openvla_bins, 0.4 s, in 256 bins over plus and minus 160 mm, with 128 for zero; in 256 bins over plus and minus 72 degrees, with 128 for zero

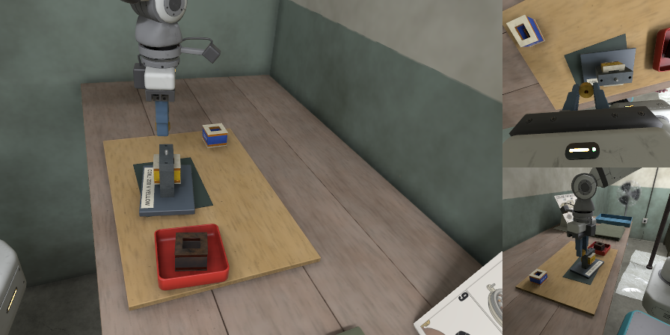R -166 -80 706, -10 82 56, 15 57 -81, 26. Camera 1305, 10 -82 -56

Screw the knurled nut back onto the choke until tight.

139 140 94 132 105 113 0
